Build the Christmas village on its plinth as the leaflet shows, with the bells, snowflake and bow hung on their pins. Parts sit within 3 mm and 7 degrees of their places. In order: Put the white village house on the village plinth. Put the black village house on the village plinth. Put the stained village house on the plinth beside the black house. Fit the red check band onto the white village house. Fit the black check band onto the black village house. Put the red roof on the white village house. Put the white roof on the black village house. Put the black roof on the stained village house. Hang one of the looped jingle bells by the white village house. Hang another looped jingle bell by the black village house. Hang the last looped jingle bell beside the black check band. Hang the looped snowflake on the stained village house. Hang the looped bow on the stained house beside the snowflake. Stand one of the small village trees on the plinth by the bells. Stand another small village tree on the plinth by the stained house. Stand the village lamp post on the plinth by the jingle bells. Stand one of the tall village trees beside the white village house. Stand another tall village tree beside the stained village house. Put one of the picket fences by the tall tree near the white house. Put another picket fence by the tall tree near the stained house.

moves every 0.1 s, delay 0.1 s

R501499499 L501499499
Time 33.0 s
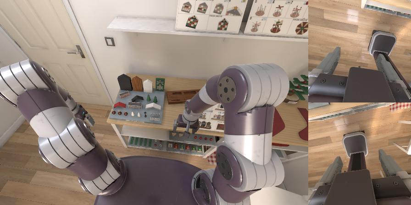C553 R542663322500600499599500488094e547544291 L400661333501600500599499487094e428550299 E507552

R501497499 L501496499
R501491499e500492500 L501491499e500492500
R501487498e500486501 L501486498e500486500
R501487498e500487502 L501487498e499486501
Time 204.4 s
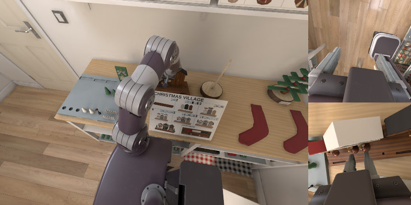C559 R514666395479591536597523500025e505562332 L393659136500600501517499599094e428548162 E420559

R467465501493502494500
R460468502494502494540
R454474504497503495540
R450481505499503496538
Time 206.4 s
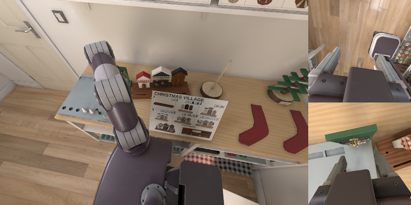C559 R437678409507591541599500483071e452575341 L393659136500600501517499599094e428548162 E420559

R501515502
hold
hold
R502499500
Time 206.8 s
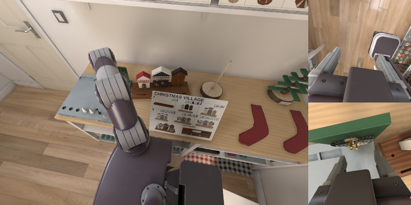C559 R436686410507591542599500483071e452581344 L393659136500600501517499599094e428548162 E420559

hold
R501501502
R502502503499499500500
R502502504
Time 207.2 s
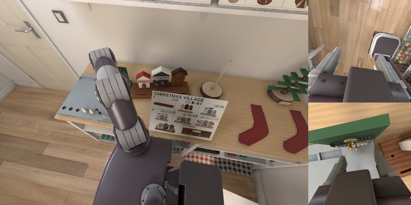C559 R436686410507590542599500483071e452582344 L393659136500600501517499599094e428548162 E420559

R502502505
R502502505
R502502504500499499500
R502501504
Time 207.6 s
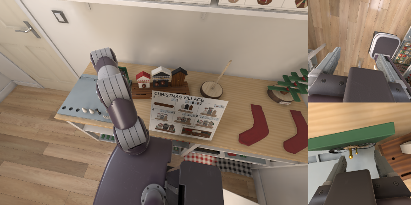C559 R437688412507591541599500484071e452583346 L393659136500600501517499599094e428548162 E420559

R502501504
R502500504
R502500503
R502500503
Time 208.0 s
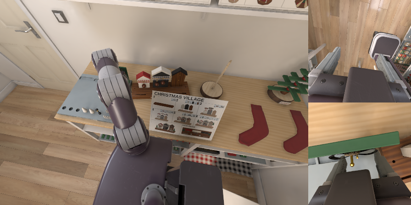C559 R437689414507591541599499485071e452585347 L393659136500600501517499599094e428548162 E420559

R501499503
R501499503
R501499502
R501499502
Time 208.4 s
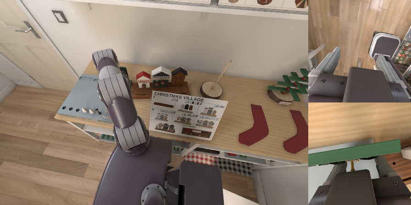C559 R438689416507591541599499485071e452585348 L393659136500600501517499599094e428548162 E420559

R501499503
R501499500
hold
R500499499
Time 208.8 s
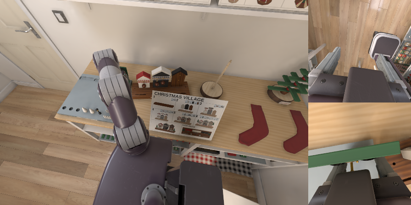C559 R438689416507591541599499485071e452586349 L393660136500600501517499599094e428548162 E420559

hold
hold
R501499499
R501499499500500500483
hold
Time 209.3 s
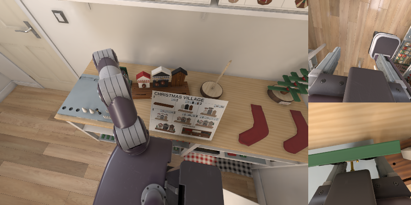C559 R438689416507591541599499485071e452585348 L393659136500600501517499599094e428548162 E420559

hold
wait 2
R500499499500499500497
hold
hold
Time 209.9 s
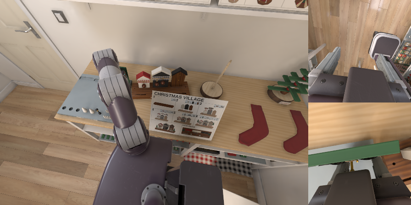C559 R438689416507591541599499485057e452585348 L393659136500600501517499599094e428548162 E420559

R500495494500501501500
R499490489
R500486484
R503484480
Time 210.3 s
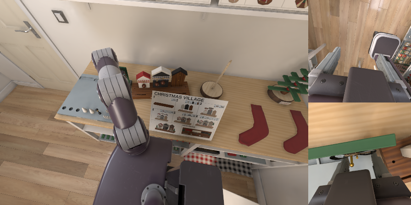C559 R437687414506591541599500485057e452583346 L393659136500600501517499599094e428548162 E420559

R512480480498500500500
R522475481496499501500
R532470481494499501500
R537466479494499501500
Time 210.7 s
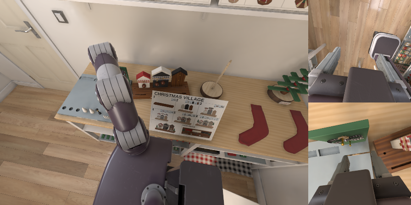C559 R442679406506592539599500486057e456573342 L393660136500600501517499599094e428548162 E420559

R539465478494499501500
R541465478494499500500
R543468481494499500500
R546471484
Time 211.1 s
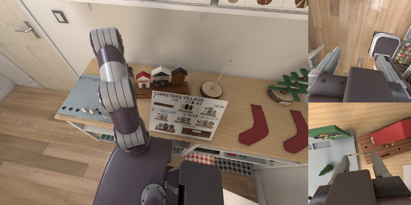C559 R457665398504595532599500487057e466557335 L393659136500600501517499599094e428548162 E420559

R549475487497499500500
R552479490499499499500
R554484495501499499500
R556488499502500499500
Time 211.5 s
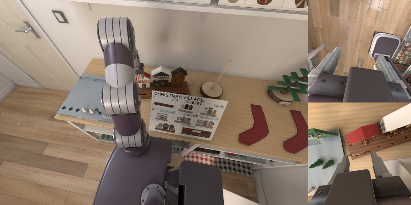C559 R476655392503596529599501489057e477548329 L393659136500600501517499599094e428548162 E420559

R557491501503500499500
R558494502504499498500
R558496503505499498500
R557500503505499499500
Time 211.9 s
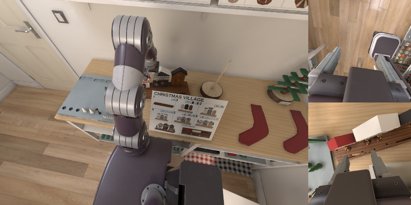C559 R502651393503594534600500491057e491547326 L393659136500600501517499599094e428548162 E420559

R556506504504499499500
R555514503504498499500
R551523503504497499500
R546531502503496499500
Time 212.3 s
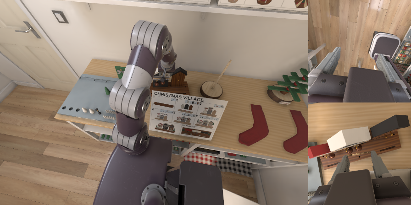C559 R521653395502592539600501493057e499551327 L393659136500600501517499599094e428548162 E420559

R539539502502496499500
R533543501501496499500
R529545501501496499500
R525543501501495499500
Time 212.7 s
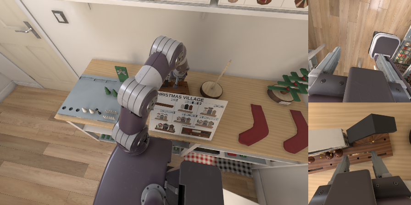C559 R537669395499591541600501499057e512565332 L393659136500600501517499599094e428548162 E420559

R519535504
R513525506501498499500
R506513505
hold
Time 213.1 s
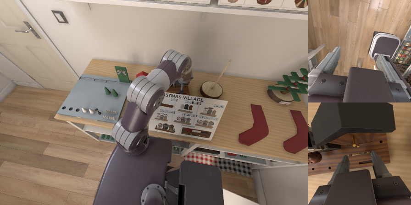C559 R545684397497591542600501504057e519579335 L393659136500600501517499599094e427548162 E420559

hold
hold
R500500503501499501500
R500501506502499502500
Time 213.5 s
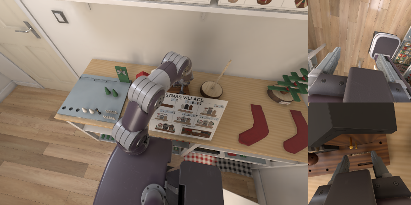C559 R546685397498591542600500504057e519580336 L393659136500600501517499599094e428548162 E420559

R500502507502499503500
R500502507
R500502507501500501500
R499501507
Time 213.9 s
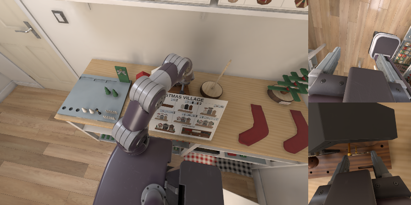C559 R546686400494590544600504506057e520583337 L393659136500600501517499599094e428548162 E420559

R499502506
R499502505
R499503503
R499503501
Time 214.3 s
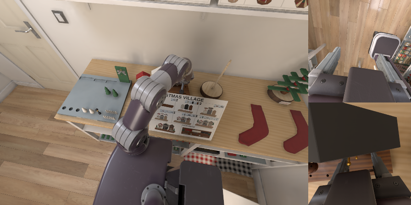C559 R546687403494589545600504506057e521585338 L393659136500600501517499599094e428548162 E420559

R500502500
hold
hold
R500500499500500500510
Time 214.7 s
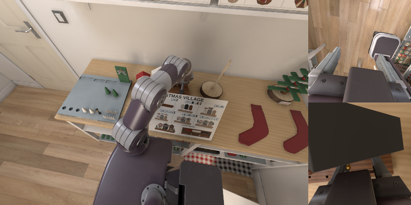C559 R546688403494589545600504506057e521586339 L393659136500600501517499599094e428548162 E420559

hold
hold
R499499500
hold
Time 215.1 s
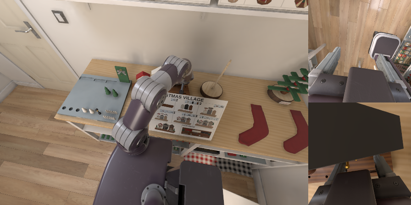C559 R546688403494589545600504506067e521586338 L393659136500600501517499599094e427548162 E420559

hold
hold
R500493494
R499486488
R496479486499501500500
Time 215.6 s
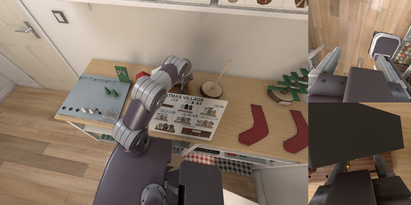C559 R546688402494589545600504506067e521585338 L393659136500600501517499599094e428548162 E420559

R492474488498503500500
R486466490497505499500
R481459492497507499500
R476454492496508499500
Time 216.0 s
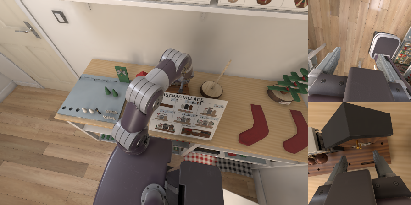C559 R543677398496590543600503501067e517574334 L393659136500600501517499599094e427548162 E420559

R473453492496508499512
R467456494496507499500
R461462496496506500500
R454472499497505500500
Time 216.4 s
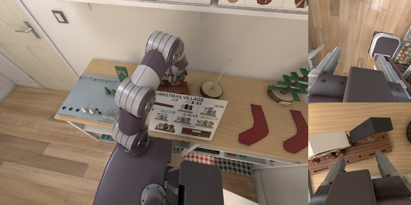C559 R532658395503592539600501490079e506556329 L393659136500600501517499599094e428548162 E420559

R449481502498504500500
R446490505
R445497507499501501500
R444502509
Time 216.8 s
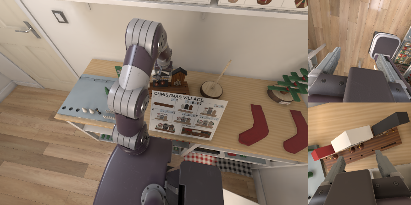C559 R512650395506593536599500484079e493548326 L393659136500600501517499599094e428548162 E420559

R444505509
R444506508
R444505508
R444506509501500500500
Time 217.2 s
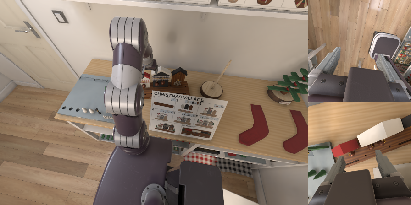C559 R490652398506593536599500484079e483548328 L393659136500600501517499599094e428548162 E420559

R444507509
R445511510
R446514511
R448518511
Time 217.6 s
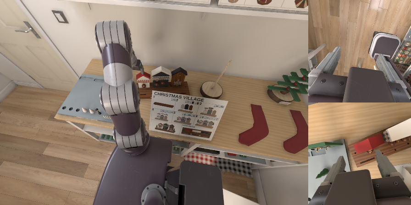C559 R467655402507593536599499483079e471552332 L393659136500600501517499599094e428548162 E420559

R450521512501499501500
R454524513
R459526512
R467522510
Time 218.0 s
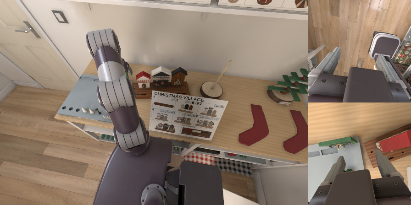C559 R447664407507593536599499484079e460562338 L393659136500600501517499599094e428548162 E420559

R476517508
R487509504
hold
R500499500
